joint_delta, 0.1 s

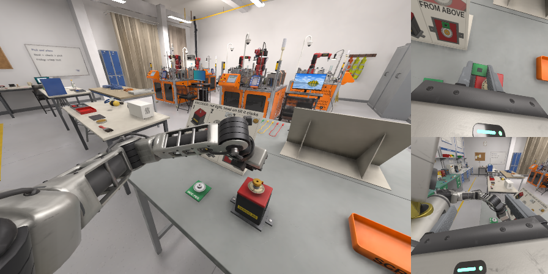R joints 57 31 8 132 -65 80 -6, 270 -106 1299, 7 100 -7, 97 -5 24, 110. L joints 72 36 -66 117 -134 89 60, 507 93 1015, 64 -12 -76, -19 -98 0, 31. Torso joints 402. Base. Camera 120 44 1304, 77 43 -47, 49 -87 0

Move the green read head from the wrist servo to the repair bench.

R501500500500500500500500 L461588515497519412419490 B500500500
